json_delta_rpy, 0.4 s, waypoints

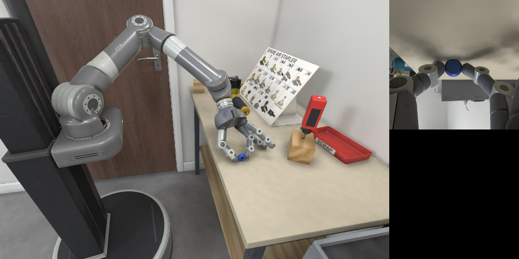R 572 -213 844, 7 -71 -70, 100 4 6, 26, tips 0 -27 176, 30 113 167, 0 22 178, -30 108 169. Base. Camera 273 -681 1295, 22 81 -54, 96 -27 -1

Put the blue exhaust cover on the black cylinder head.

{"arm": {"position": {"x": 2.0, "y": 5.3, "z": 32.4}, "rotation": {"roll": 2.7, "pitch": -0.2, "yaw": -0.2}, "grip": 0.07, "thumb": {"thumb_x": 0.0, "thumb_y": 7.0, "thumb_z": -2.0}, "index": {"index_x": 0.0, "index_y": -8.6, "index_z": 5.1}, "middle": {"middle_x": 0.0, "middle_y": -10.5, "middle_z": -3.0}, "ring": {"ring_x": 0.0, "ring_y": -10.9, "ring_z": 5.6}}, "base": {"forward": -0.1, "left": 0.0, "turn_left": 0.0}}
